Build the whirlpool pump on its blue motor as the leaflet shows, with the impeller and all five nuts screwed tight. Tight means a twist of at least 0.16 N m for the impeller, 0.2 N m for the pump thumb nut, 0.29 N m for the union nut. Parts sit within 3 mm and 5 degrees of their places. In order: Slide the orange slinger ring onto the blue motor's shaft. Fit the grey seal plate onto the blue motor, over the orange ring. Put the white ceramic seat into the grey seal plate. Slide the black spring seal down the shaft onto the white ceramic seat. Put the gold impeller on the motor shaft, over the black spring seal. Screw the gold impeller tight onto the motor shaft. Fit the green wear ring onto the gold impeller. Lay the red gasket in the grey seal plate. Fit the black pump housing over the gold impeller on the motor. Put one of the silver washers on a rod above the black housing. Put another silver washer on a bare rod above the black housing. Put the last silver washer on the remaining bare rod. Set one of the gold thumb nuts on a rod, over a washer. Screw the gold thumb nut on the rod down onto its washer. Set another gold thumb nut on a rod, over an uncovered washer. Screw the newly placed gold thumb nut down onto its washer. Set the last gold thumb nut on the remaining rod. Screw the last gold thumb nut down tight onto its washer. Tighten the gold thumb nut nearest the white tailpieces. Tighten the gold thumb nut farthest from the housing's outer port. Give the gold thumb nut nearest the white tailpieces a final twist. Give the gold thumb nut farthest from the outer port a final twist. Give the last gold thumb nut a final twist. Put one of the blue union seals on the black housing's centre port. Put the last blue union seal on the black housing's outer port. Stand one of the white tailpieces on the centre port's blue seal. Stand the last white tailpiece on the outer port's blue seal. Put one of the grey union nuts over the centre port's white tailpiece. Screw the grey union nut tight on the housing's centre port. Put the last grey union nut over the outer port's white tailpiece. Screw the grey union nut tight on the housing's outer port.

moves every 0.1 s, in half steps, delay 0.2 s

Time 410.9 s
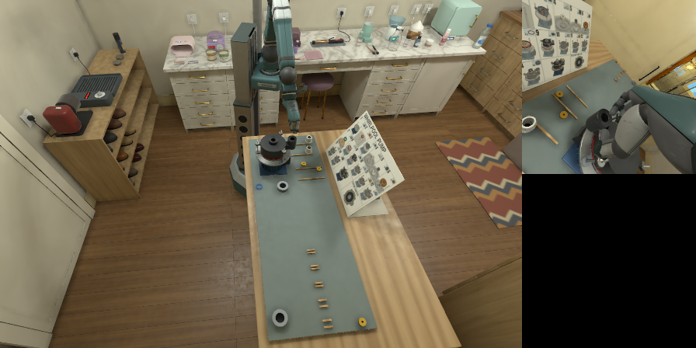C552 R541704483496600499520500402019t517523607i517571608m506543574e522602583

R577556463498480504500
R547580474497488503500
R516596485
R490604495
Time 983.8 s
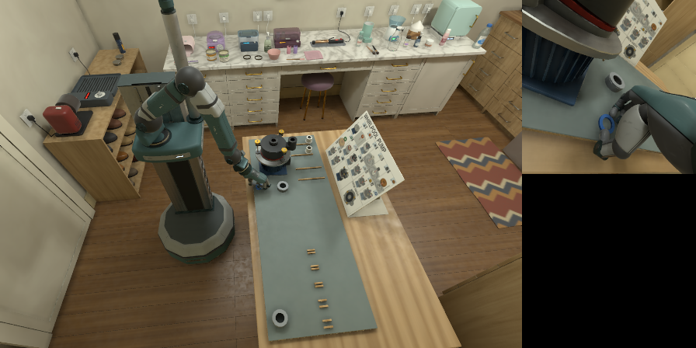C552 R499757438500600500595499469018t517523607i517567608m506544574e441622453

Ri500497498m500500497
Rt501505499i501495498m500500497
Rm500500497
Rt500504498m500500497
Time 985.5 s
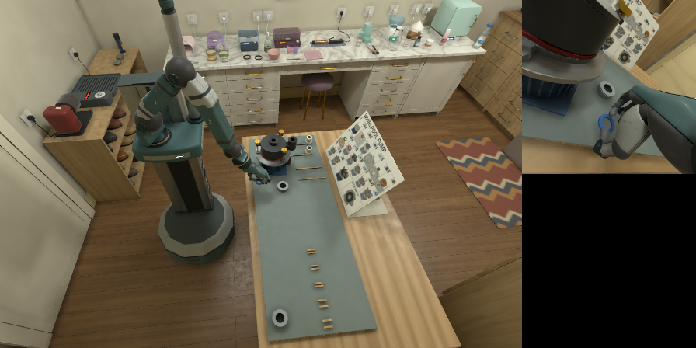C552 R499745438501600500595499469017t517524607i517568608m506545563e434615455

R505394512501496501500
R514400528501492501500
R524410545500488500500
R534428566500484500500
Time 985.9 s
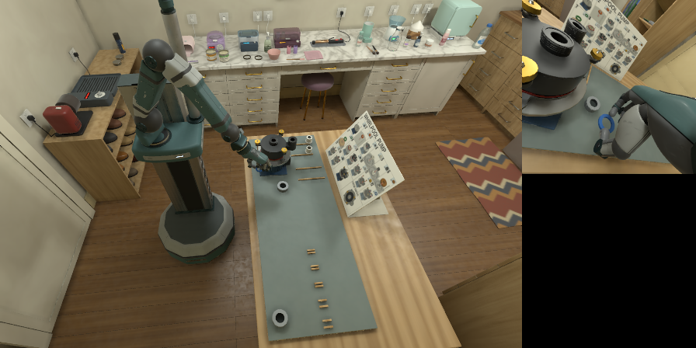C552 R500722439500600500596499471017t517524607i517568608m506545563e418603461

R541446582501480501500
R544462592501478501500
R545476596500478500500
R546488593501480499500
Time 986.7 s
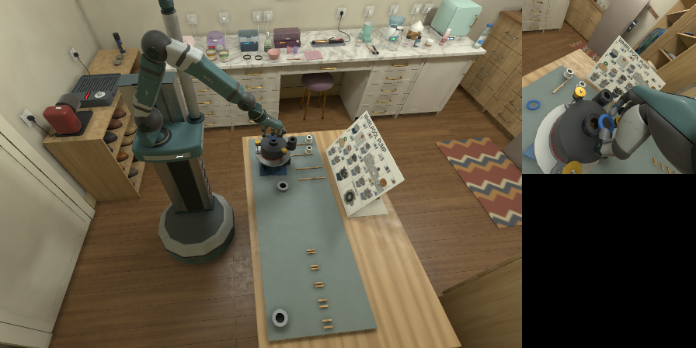C552 R516705472500600500600500497017t517524607i517568608m506545563e414601471

hold
R499500501500500500500
hold
hold
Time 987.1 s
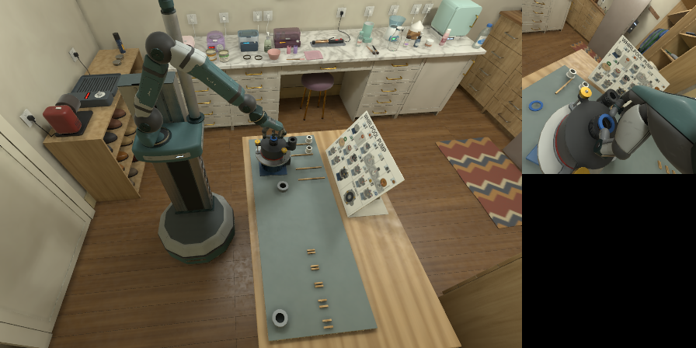C552 R516709473500600500600500497017t517524607i517568608m506545563e417602472

hold
hold
R500504500
R500510500
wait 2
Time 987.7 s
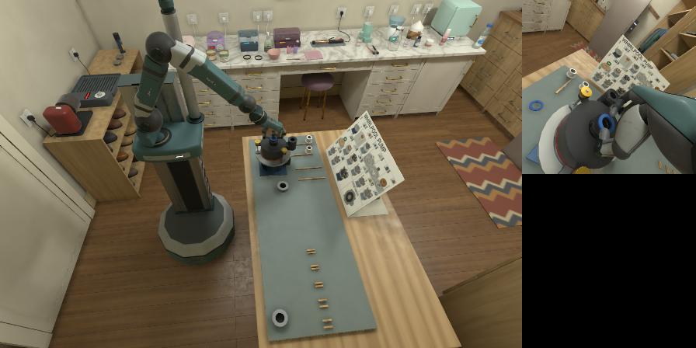C552 R516709472500600500600500497017t517524607i517568608m506545563e417602472

hold
R501500499
R501500499
hold
hold
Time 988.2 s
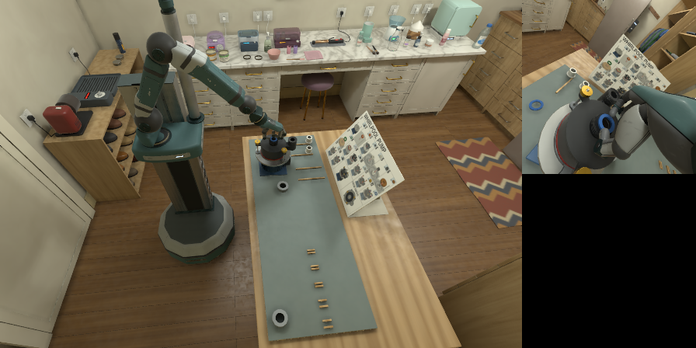C552 R516710472500600500600500497017t517524607i517568608m506545563e418603472

hold
R499500499
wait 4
R500504500
R500506500
R500508500
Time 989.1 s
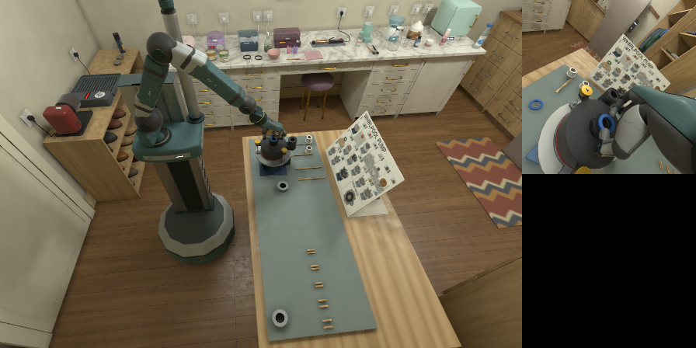C552 R516710472500600500600500497017t517524607i517568608m506545563e418603471

R497506500
hold
hold
Rt500502499i501496499
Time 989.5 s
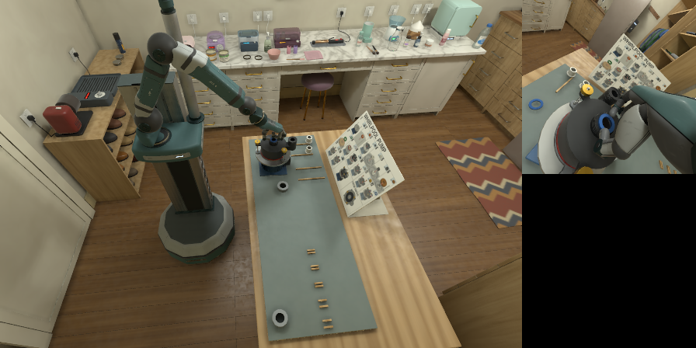C552 R516711472501600500600499497017t517525607i517568608m506545563e419603471

Rt500501500i500498500
Rt500499500i500501500
Rt499496500i499503500
R500504500t499494501i499506500
Rt499495500i499508500m500499505
Rm500498507
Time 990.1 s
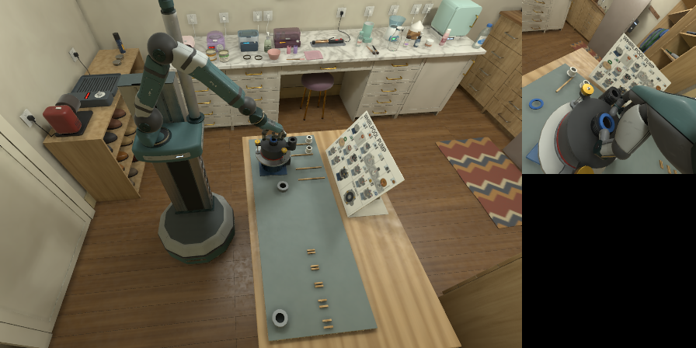C552 R516711472500600500600500497019t517523607i517569608m506545563e419603471

Ri500503500m500498508
Ri500499500m500500506
Ri500499500m500501504
hold
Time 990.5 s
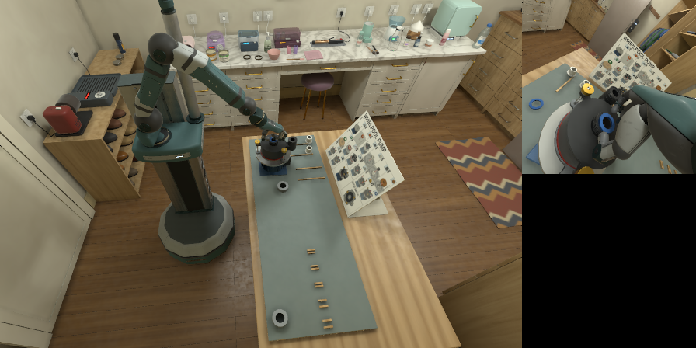C552 R516712472500600500600500497026t516518607i516576608m506543571e419603471

hold
R500476506500498500500m500500501
R501458516500496500500
R508468549500490500500
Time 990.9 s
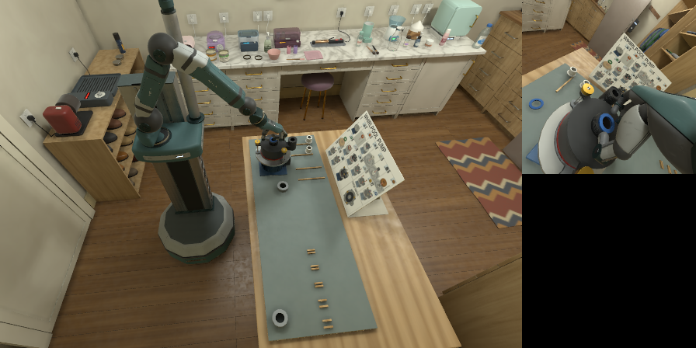C552 R516711472500600500600500497026t516518607i516575608m506544573e419603471

R515490583500484500500
R518506602500480500500
R517514603500480500500
R514532597500482500500
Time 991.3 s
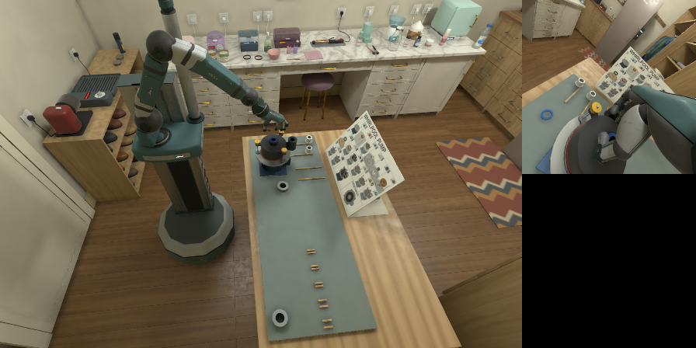C552 R518706482500600500600500504026t516518607i516575608m506544574e417602474

R512554586500484500500
R510578566500488500500
R506594543500494500500
R502600523501498499500
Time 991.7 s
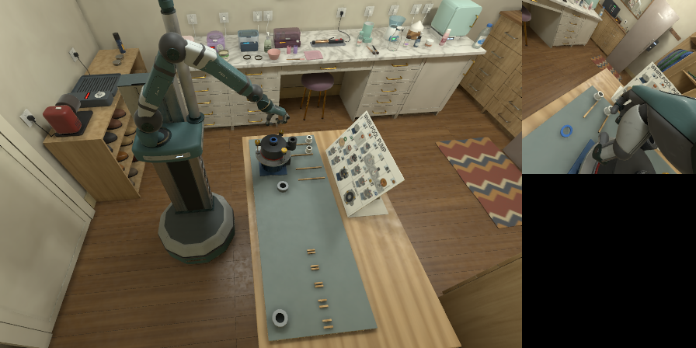C552 R522715504499600499598501520026t516518607i516575608m506544574e425607481

R498604510
R497600503
R497590500
R499568499
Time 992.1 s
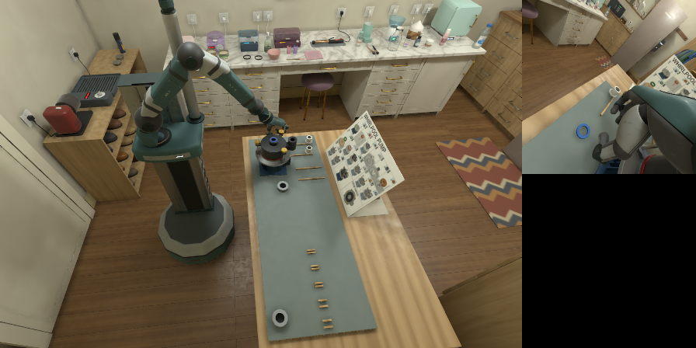C552 R522737508499600500598501521026t516518607i516575608m506544574e437617485

R500544500
R499520501
R497506500
hold
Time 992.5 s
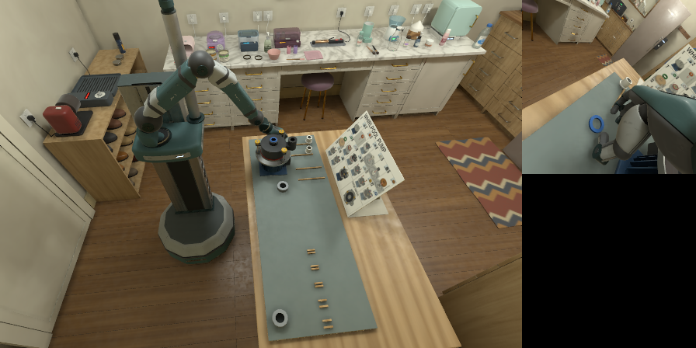C552 R522750508499600500598500521026t516518607i516575608m506544574e445625487

hold
hold
R504516507500498500500
R505530512
R504530510500498500500
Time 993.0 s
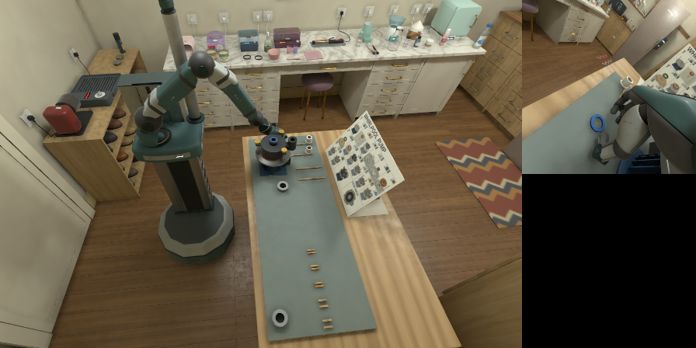C552 R522751508500600500598500521026t516518607i516575608m506544574e445626487

R500522506
R499512501
hold
R500500500
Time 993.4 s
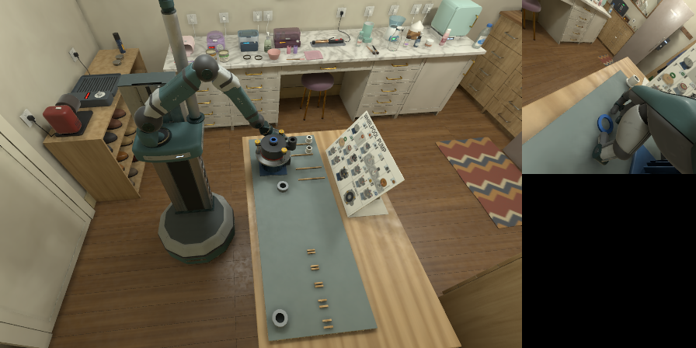C552 R522757510500600500597500523026t516518607i516575608m506544574e448630489

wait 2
R500502500
hold
R500504500
R500504500
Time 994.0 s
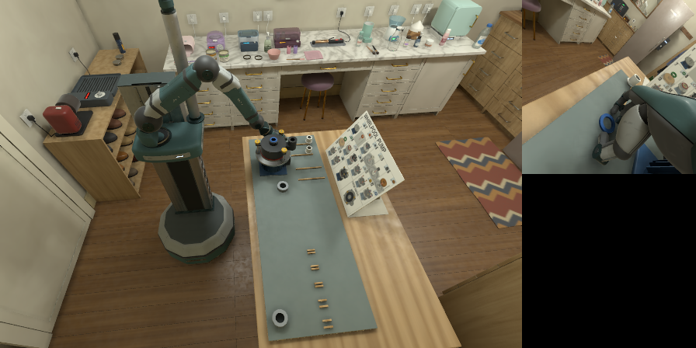C552 R522757510500600500597500523026t516518607i516575608m506544574e449631489

R499504499
hold
R497504500
hold
Ri500501501
hold
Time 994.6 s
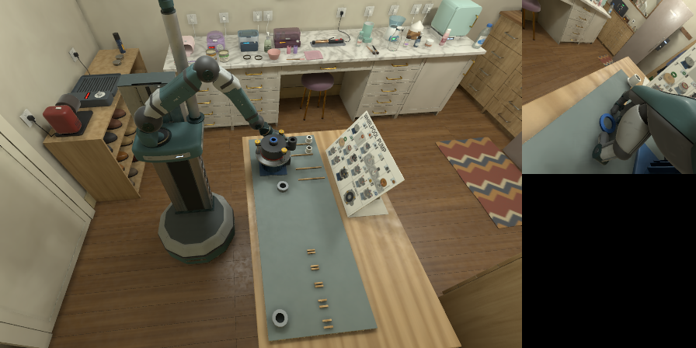C552 R523758510500600500597500523026t516519607i516575607m506544574e449631489

hold
hold
R500502500
R500500500i499501501
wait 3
R500500500
hold
hold
Rt501505500i501495500
hold
R499500499i501495500
Ri500495500
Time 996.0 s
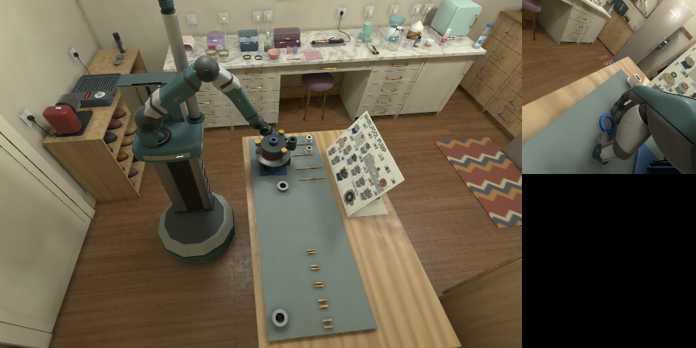C552 R523757510500600500597500523025t516519607i516575608m506544574e449631489

Ri500495500
Rt500502500i500497500
Rt499500499i500499499
Rt500502498i501497498m500500497
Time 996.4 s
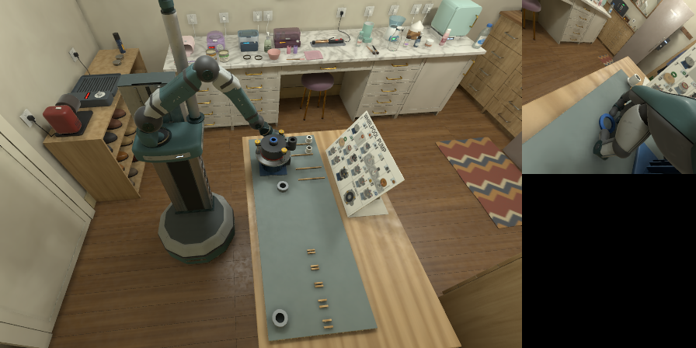C552 R522757510500600500597500523018t517523607i517568608m506544574e449631489

R500500500t500502499
Rt501504499i501496499m500500497
Rm500500497
Rt500503499i500496499m500500497
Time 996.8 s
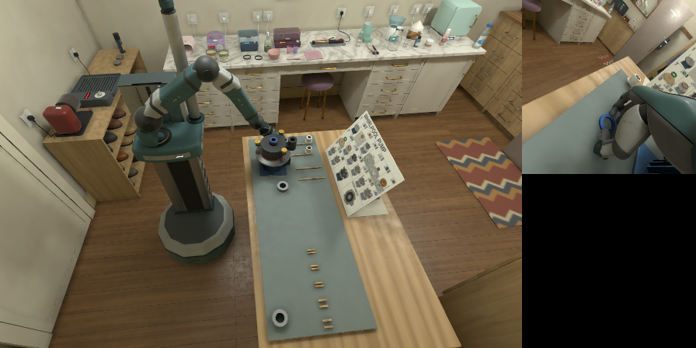C552 R522757510500600500597500523017t517524606i518568607m506544571e449631489

Rm500500497
Rm500500497
R500498500
R500490500
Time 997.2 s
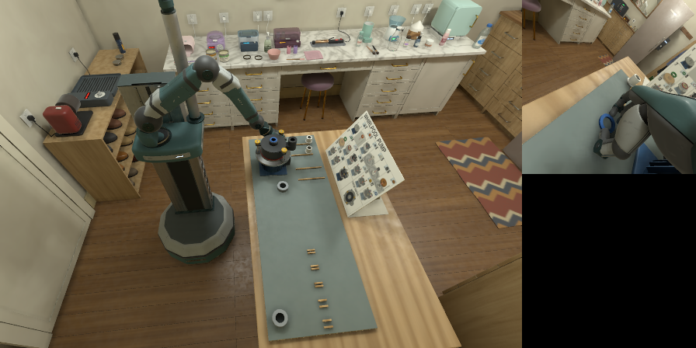C552 R522757510500600500597500523017t517524606i517568608m506544568e449631489

R500484500
R500480500
R500472500
R500454500
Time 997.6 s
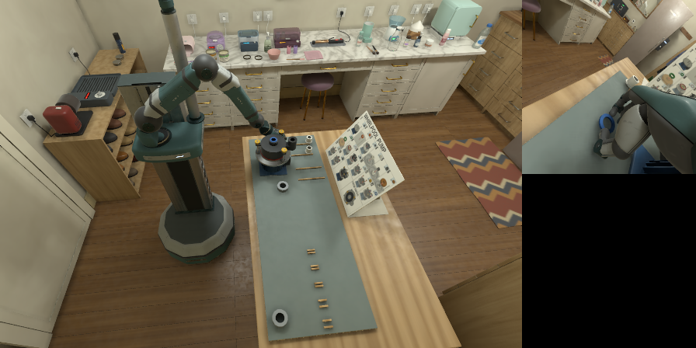C552 R523755510500600500597500523017t517524606i517568608m506544566e448629488

R500430500
R497410500
R500396497
R503394495
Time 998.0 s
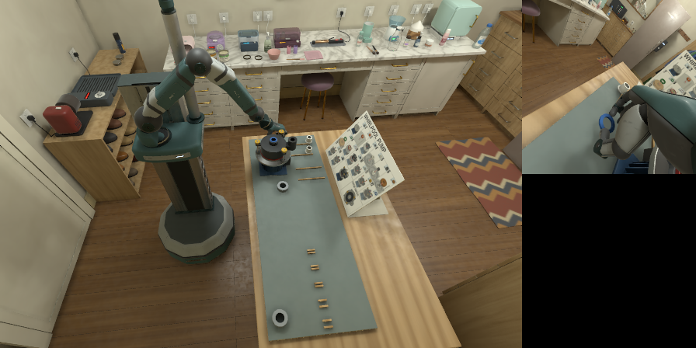C552 R523743510500600500597500523017t517524606i517568608m506544566e443623487

R508396485499504501500
R515402465501508501500i501495498m500501498
R524416446500512500500
R533434425500514500500
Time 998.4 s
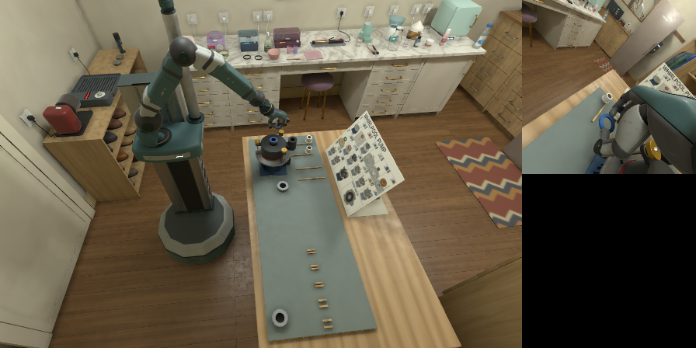C552 R524720507500600500598500521017t517524606i517568608m506544566e431612484

R539452412499516501500m500500498
R542468403499518501500
R542482403500518500500
R538492407500518500500
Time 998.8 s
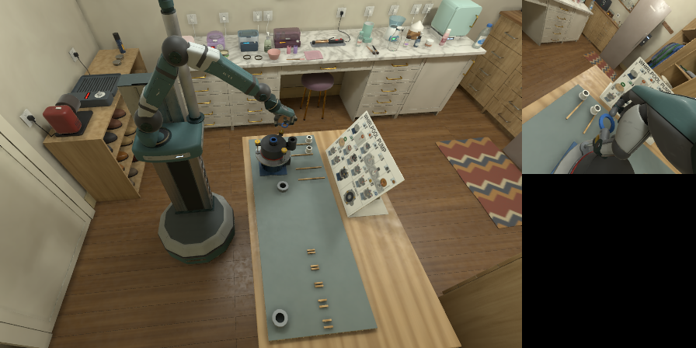C552 R531707491499600500600501510017t517524607i517568608m506545564e428608478

R528506427500512500500
R515522460499506499500
R504526486
hold
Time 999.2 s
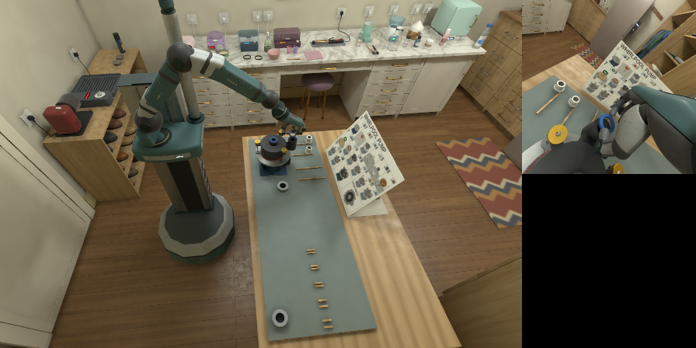C552 R539706475499600500600501499017t517524607i517568608m506544563e432611472

R499504499
hold
hold
hold
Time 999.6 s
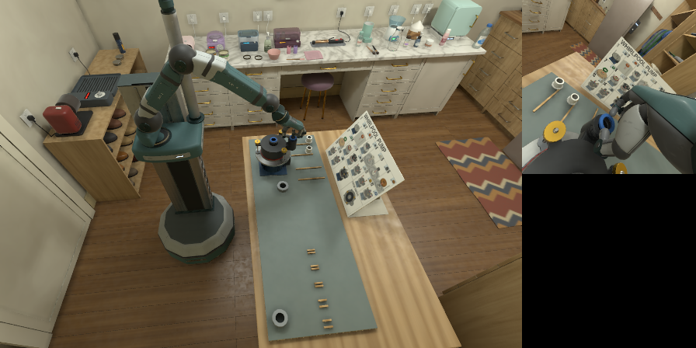C552 R539709474500600500600500498017t517524607i517568608m506544563e434612472

hold
hold
R497502500
R497506500
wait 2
R500500500
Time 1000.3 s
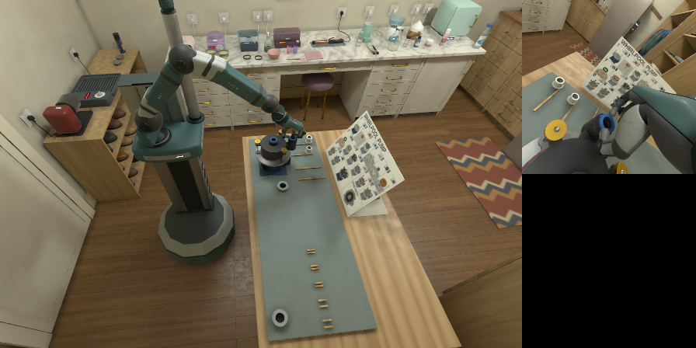C552 R538710474500600500600500498017t517524607i517568608m506544563e434613472

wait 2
R500504500
R500506500
R500508500
R499508499
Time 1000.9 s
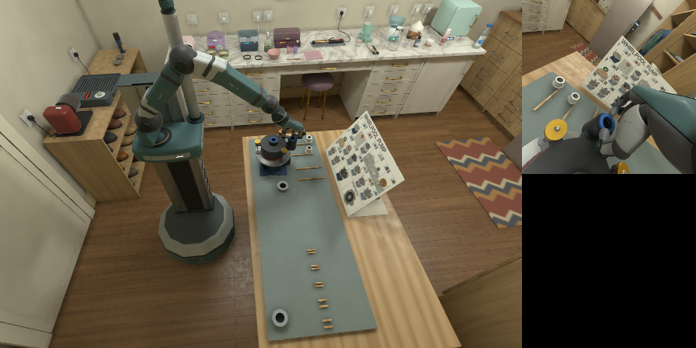C552 R539711474500600500600500498017t517524607i517568608m506544563e434613472

hold
hold
hold
Rt500501499i500497499
Rt500501500i500499500
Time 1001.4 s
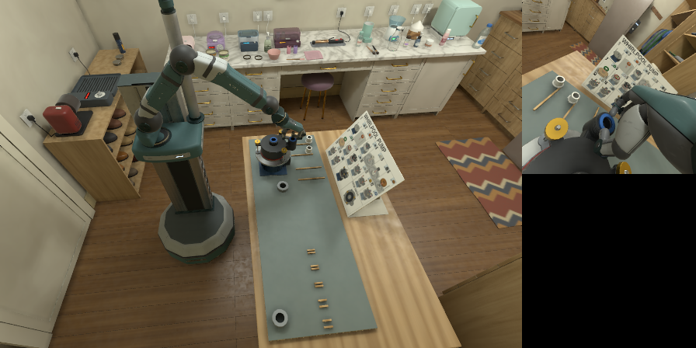C552 R539712474500600500600500498017t517524607i517568608m506544563e434613472

Rt500498500i500502500
Rt500495501i500505500
Rt499493501i499507500m500499503
Rt499495500i499507500m500500506
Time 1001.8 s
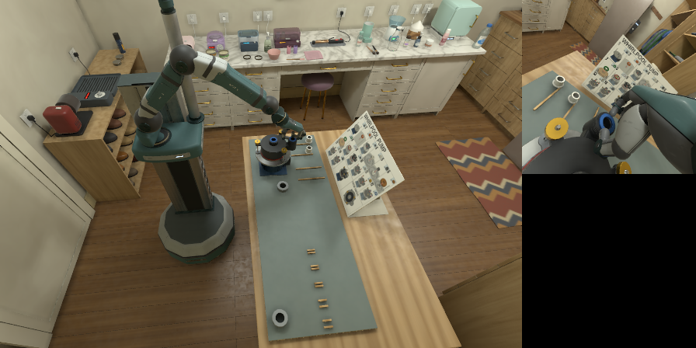C552 R538712474500600500600500498018t517523607i517569607m506544563e434613472

Ri499504500m500498507
Rt500500499i500501500m500500506
Rm500500505
Rt500501500i500499500m500501504
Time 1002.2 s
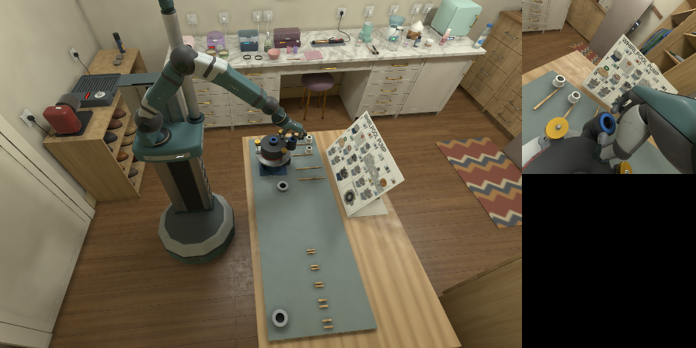C552 R538712474500600500600500498027t516518607i516576607m506543569e434613472

hold
hold
R499488501
R499476501
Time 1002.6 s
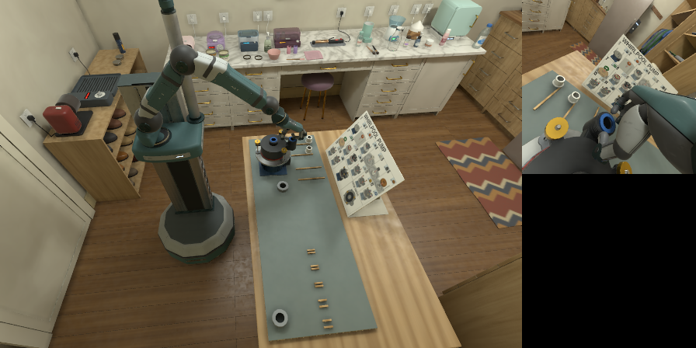C552 R539712474500600500600500498026t516519606i516575607m506544574e434613472

R500468500
R500468500
R500480500
hold
